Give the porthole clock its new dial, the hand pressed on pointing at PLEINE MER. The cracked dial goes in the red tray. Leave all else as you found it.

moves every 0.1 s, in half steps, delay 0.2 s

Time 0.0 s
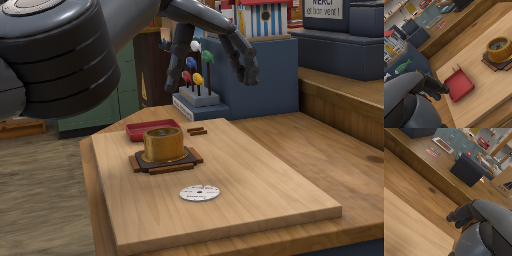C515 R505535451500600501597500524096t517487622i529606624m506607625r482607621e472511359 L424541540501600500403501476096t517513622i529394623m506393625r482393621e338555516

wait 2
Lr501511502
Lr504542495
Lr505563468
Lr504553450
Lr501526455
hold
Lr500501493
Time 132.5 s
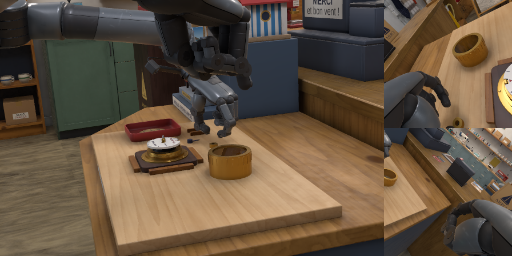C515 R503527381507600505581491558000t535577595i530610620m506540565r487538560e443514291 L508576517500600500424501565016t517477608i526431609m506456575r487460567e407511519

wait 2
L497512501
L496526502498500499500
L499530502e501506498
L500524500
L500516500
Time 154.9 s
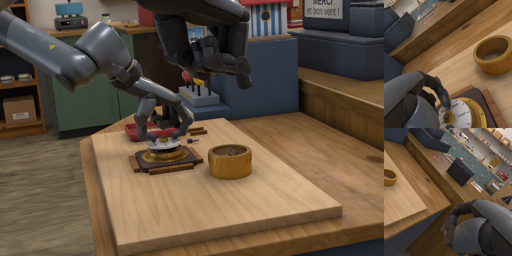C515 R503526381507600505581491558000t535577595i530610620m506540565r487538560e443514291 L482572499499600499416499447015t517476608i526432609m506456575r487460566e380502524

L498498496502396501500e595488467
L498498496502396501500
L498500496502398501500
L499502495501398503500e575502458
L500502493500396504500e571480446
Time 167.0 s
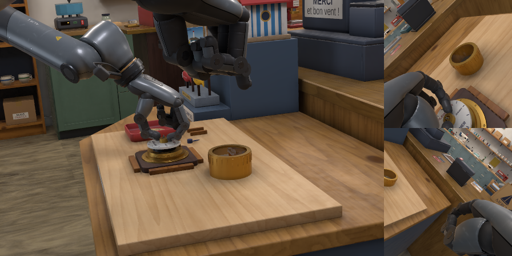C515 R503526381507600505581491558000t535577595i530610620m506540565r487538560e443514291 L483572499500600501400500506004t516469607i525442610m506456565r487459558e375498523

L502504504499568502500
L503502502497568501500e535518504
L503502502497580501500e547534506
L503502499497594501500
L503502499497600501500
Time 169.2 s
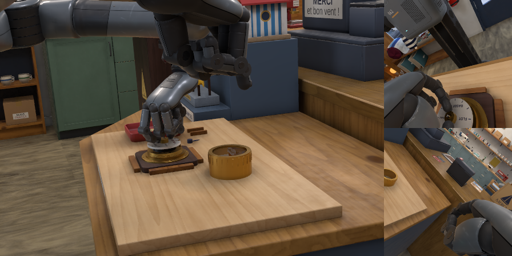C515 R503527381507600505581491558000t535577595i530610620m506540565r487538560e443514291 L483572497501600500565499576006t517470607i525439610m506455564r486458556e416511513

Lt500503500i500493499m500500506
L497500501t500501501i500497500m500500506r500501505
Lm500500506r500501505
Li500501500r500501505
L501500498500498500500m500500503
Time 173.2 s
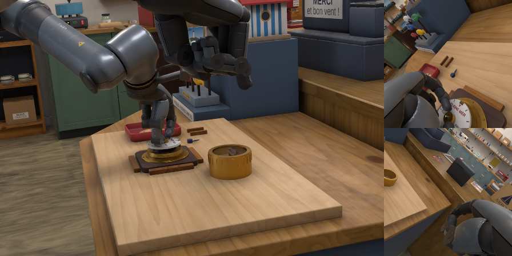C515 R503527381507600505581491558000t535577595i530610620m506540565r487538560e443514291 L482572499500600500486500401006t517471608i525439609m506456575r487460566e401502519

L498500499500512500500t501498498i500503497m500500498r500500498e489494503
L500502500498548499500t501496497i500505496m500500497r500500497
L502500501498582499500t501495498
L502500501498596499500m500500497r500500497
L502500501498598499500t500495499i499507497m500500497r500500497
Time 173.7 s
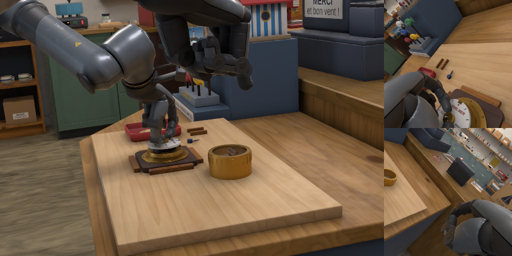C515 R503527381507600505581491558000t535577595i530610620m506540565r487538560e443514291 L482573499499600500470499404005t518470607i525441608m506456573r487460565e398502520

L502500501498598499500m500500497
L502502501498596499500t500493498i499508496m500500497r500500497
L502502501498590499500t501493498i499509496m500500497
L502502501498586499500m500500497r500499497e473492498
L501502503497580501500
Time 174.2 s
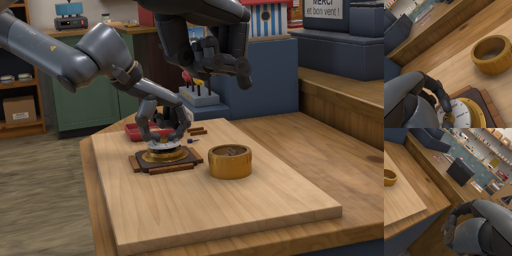C515 R503527381507600505581491558000t535577595i530610620m506540565r487538560e443514291 L483572499499600500406499465004t517469607i525441609m506456569r487460561e377503525

L501502503497576501500m500500497r500499498
L501504503497574501500
L502504501498574499500
L502504501498574499500m500499499r500499499
L501504498499582502500
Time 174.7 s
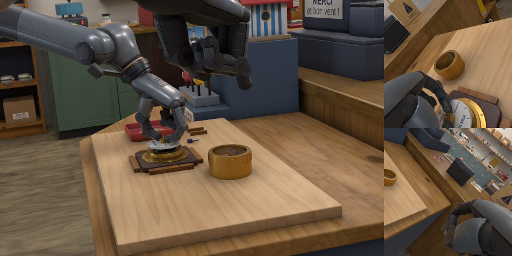C515 R503527380507600505581491558000t535577595i530610620m506540565r487538560e443514291 L483572499499600500408499539004t517470607i525441609m506456564r487458557e376502524

L502502497499590502500
L500504496496596502500
L500504496496600502500
L499504497497600501500
L499504497497598501500e587522469
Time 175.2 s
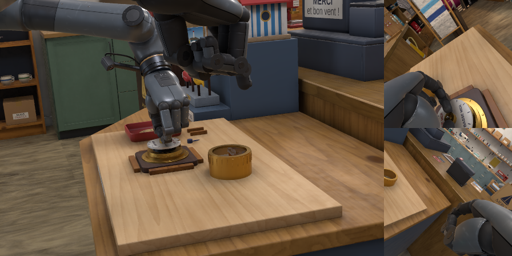C515 R503526381507600505581491558000t535577595i530610620m506540565r487538560e443514291 L483572498500600501463499593005t519469607i525441610m506455563r486457556e392505523

L498504496499598502500
L497506498499600502500e577512459
L498506499498574503500
L500504500501534503500
hold
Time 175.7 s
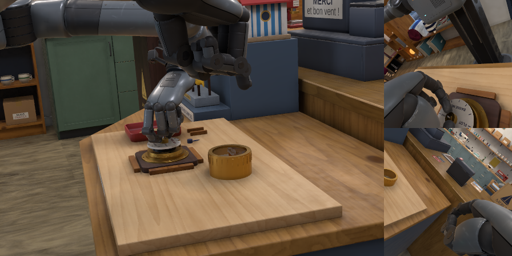C515 R503526381507600505581491558000t535577595i530610620m506540565r487538560e443514291 L483572497501600499552500585005t519470607i525442609m506455563r486457556e413511515

hold
Lt498493498
Lt499497499i500504498
Lt500501500i500501500
Li500499500
Lt500502500i500498500
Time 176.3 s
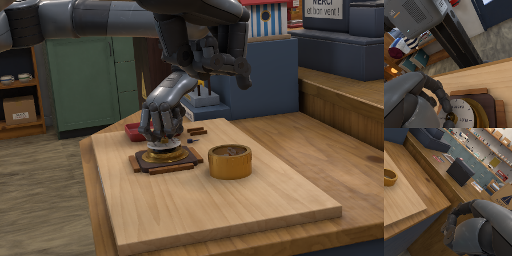C515 R503527381507600505581491558000t535577595i530610620m506540565r487538560e443514291 L483572497500600500564500577005t518470607i525442609m506455563r486457556e416511513

Lt500503500i500497500
Lt500504500i500496500
Lt500506500i501490500m500501505r500501504
Lt500503501m500502507r500501505
Lt499501501i500495500m500501508r500500506
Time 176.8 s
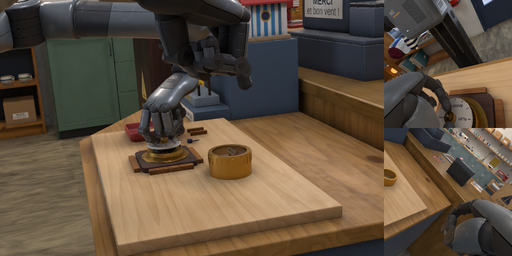C515 R503527381507600505581491558000t535577595i530610620m506540565r487538560e443514291 L483573498500600500564500577009t518473607i525439609m506455563r486457556e416511513

Lt499500500m500500506r500501506
Li500501500m500499504r500501505
Lm500500503
L500500500500472500500m500500502r500501502
L502500501500430500500e455486525
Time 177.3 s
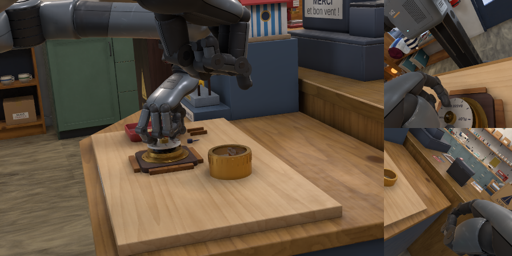C515 R503527381507600505581491558000t535577595i530610620m506540565r487538560e443514291 L483573498500600500564500577015t517476607i526431609m506456573r487459565e416511513

L501500503502402501500
L500498504502394501500
L498498503500394500500e405474533
L498498503501394498500
L499498502501396498500
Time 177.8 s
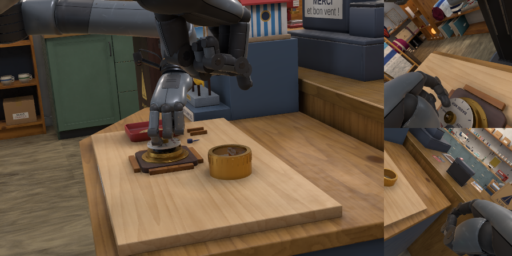C515 R503527381507600505581491558000t535577595i530610620m506540565r487538560e443514291 L483573498499600501505499600015t517476607i526431609m506456575r487460567e403508520

L499500502501402498500
L498500503501410498500
L498500503501418498500
L500500500501424498500e459490499
L498500499501426498500
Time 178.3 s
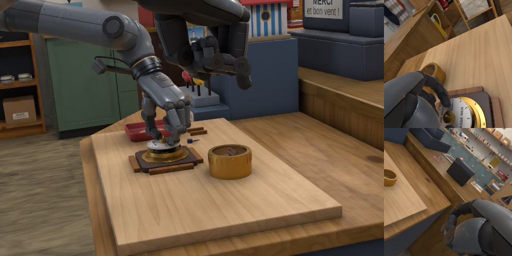C515 R503527381507600505581491558000t535577595i530610620m506540565r487538560e443514291 L483573499498600501418498557015t517476607i526431609m506456575r487460567e378502524

L498498499501426498500
L498498499501426498500
L500498500499444497500
L502498501499474497500
L500500500501492498500
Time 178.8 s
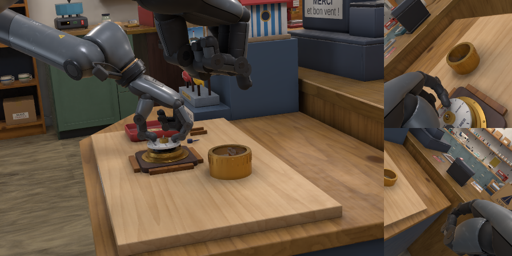C515 R503527381507600505581491558000t535577595i530610620m506540565r487538560e443514291 L482572499498600500400498498015t517476607i526431609m506456575r487460567e374502524

hold
hold
L500500500
Lt500495500i500505500
L499498502500502500500
L497498501i500505500
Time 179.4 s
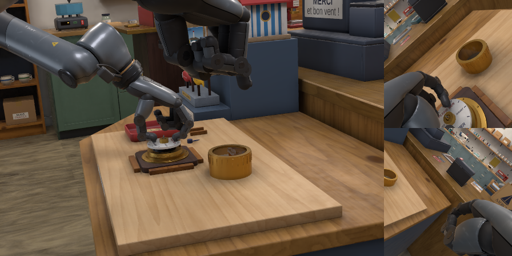C515 R503527381507600505581491558000t535577595i530610620m506540565r487538560e443514291 L483572499500600500401500486015t517476607i526431609m506456575r487460567e374503525

Li500505500
Li500505500
Lt500499500i500505500
Lt500498500
Lt500497500i500500499
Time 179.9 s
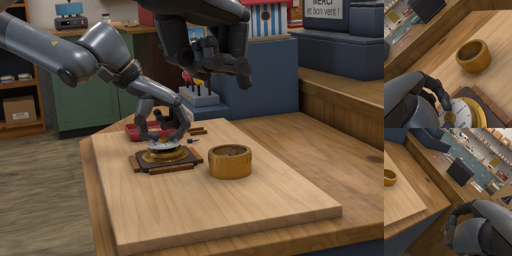C515 R503527381507600505581491558000t535577595i530610620m506540565r487538560e443514291 L482572499500600500401500486006t518470607i525440609m506456575r487460567e374503525

L500500500499516502500t500496500
L500500500499546502500t500499499i500503498
L500502500500566500500t500498499i499506498m500500498r500499498
L503502499500572500500t500499499m500500497r500500497
L501502498499574502500
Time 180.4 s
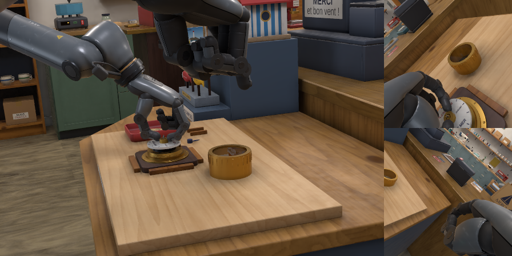C515 R503527381507600505581491558000t535577595i530610620m506540565r487538560e443514291 L482572499499600500400499509004t518468607i525439609m506456575r487460567e374502524

L499502497497576501500m500500497r500500497
L499502497497584501500t500497499m500500497e547516502
L499502497498594499500t500498499m500500497r500499498
L498504496498602499500
L499502495497606501500
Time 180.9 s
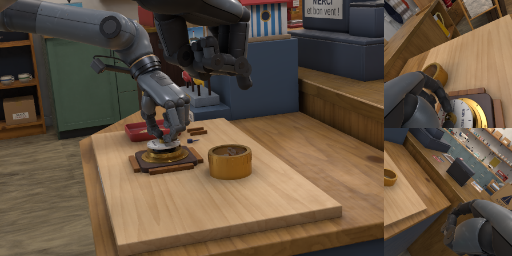C515 R503526381507600505581491558000t535577595i530610620m506540565r487538560e443514291 L483572499500600500439500579004t518469607i525441609m506456570r487459562e385504524

L500502496499606502500t500495499i499506498m500500498r500499498
L499504497500608500500e594524469
L497504498500608500500t500493498i499507497m500499498r500499498
L498504499501606503500e583512456
L500504500501578503500t500492497m500499498r500500498
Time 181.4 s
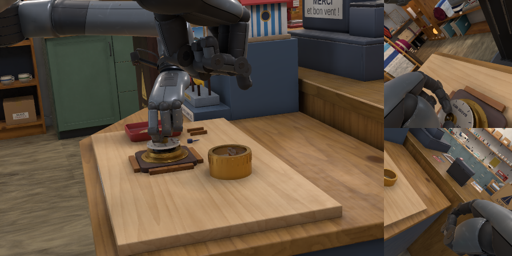C515 R503527381507600505581491558000t535577595i530610620m506540565r487538560e443514291 L483572498501600499524500597005t518470607i525442609m506456567r487458560e404510520

L500504500502538501500t500492497i500508496m500500498r500500498
L500504500
hold
Lm500500499r500499499
Lt500496499i500504498
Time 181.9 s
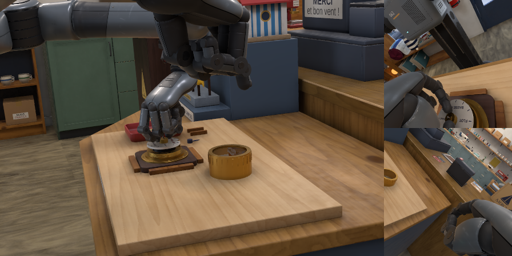C515 R503526381507600505581491558000t535577595i530610620m506540565r487538560e443514291 L482572497500600499565501576005t519470607i525442609m506456565r487458558e415512514

Lt500501500i500501500m500500501r500500501
Li500499500m500500501r500501501
Lt500502500i500498500
Lt500503500i500497500
Lt500504500i500496500
Lt500505500i501491500m500501504r500501503
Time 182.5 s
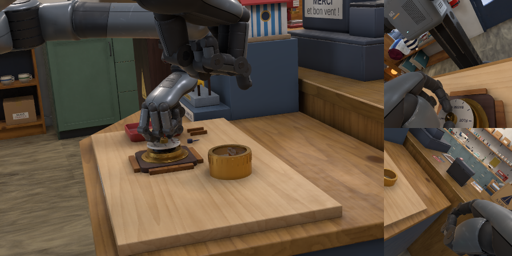C515 R503527381507600505581491558000t535577595i530610620m506540565r487538560e443514291 L483572497500600499565501576007t519471607i525441609m506456565r487458558e416512514

Lt499502500i501493500m500500506r500501505
Li500496500m500501507r500501505
Lm500500506r500501505
L500498500r500501504
L500496500
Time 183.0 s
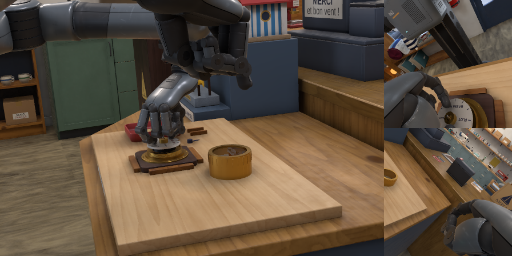C515 R503527381507600505581491558000t535577595i530610620m506540565r487538560e443514291 L483572497500600500565500576014t518475607i526433609m506456572r487459563e416512514

L500492500
L499488502
L500484500
L500480500
L504476509500488500500
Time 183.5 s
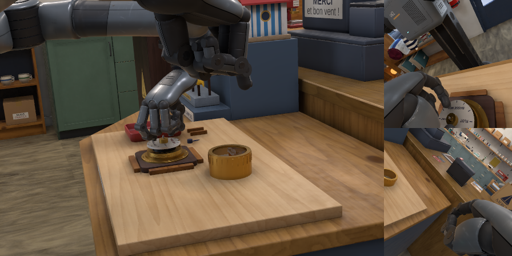C515 R503527381507600505581491558000t535577595i530610620m506540565r487538560e443514291 L483570498500600500565500576014t518475607i526433609m506456574r487460566e416512514

L509470524499470502500e495488501
L518478541497450501500e491488504
L525492556498432499500
L527500564500424500500
L526502566500422500500
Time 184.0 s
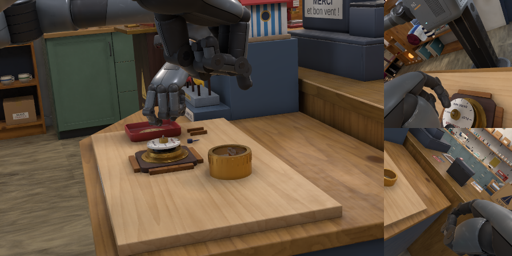C515 R503527381507600505581491558000t535577595i530610620m506540565r487538560e443514291 L486565504499600499541501591014t518475607i526433609m506456574r487460566e414509514

L526504566498420499500e472498516
L527504564498420499500e470494515
L525504556500422500500e460494516
L520510546500422500500e451490520
L514528536499422497500e441488521
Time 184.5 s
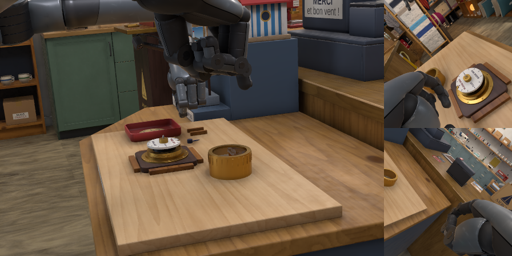C515 R503526381507600505581491558000t535577595i530610620m506540565r487538560e443514291 L493565522500600497467503594014t518475607i526433609m506456574r487460566e408510518

L509550524499420497500
L504552514501442498500
L501536503501474498500
L501520498
hold
